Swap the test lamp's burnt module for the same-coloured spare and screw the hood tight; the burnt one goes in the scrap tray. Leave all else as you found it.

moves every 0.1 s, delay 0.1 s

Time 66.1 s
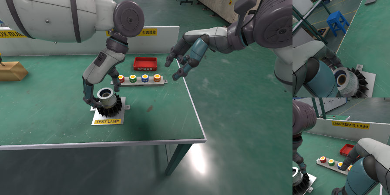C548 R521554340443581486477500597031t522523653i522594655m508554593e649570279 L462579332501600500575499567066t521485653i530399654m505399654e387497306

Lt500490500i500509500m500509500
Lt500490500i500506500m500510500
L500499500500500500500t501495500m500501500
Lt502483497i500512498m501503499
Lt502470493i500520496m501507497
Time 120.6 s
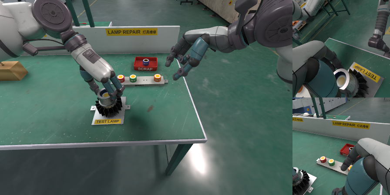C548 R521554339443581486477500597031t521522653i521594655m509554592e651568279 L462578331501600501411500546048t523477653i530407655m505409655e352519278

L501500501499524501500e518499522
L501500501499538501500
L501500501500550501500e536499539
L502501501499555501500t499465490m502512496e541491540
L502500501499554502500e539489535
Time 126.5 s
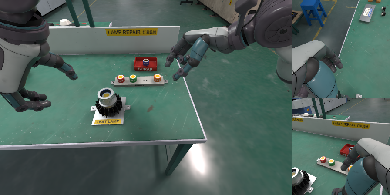C548 R521554339443581486477500597031t521522653i521594655m509554592e651568278 L438552313506589544574466558076t521491653i530394655m506394655e355486268

hold
hold
hold
hold
hold
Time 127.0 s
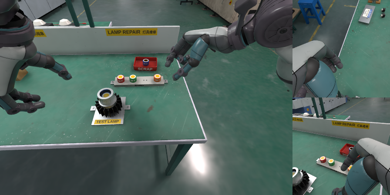C548 R521554339443581486477500597031t521522653i521594655m509554592e651568278 L436551312506588547574464557076t521491653i530394655m506394655e352487265

hold
L500500500
hold
hold
hold
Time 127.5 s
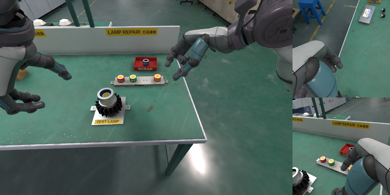C548 R521554339443581486477500597031t521522653i521594655m509554592e651568278 L436551312506588547574464557076t521491653i530394655m506394655e352487265

hold
hold
hold
hold
hold
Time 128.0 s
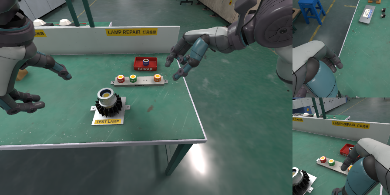C548 R521554339443581486477500597031t521522653i521594655m509554592e651568278 L436551312506588547574464557076t521491653i530394655m506394655e352487265

done
